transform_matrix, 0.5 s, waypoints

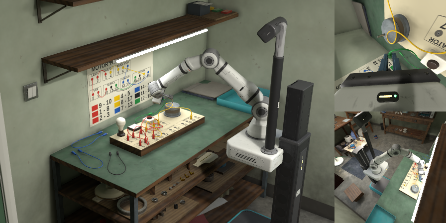R 693 110 176, 36 -70 -61, -13 61 -78, 12. Base. Camera -1092 2316 1337, 57 -72 -40, -78 -62 1
matrix: -0.924 -0.127 0.360 0.693 -0.358 0.613 -0.704 0.110 -0.131 -0.780 -0.612 0.176; gripper: 0.012
base: 0.000 0.000 0.000

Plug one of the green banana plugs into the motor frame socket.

matrix: -0.293 -0.770 0.566 0.624 -0.842 -0.072 -0.535 0.137 0.453 -0.634 -0.627 0.215; gripper: 0.000
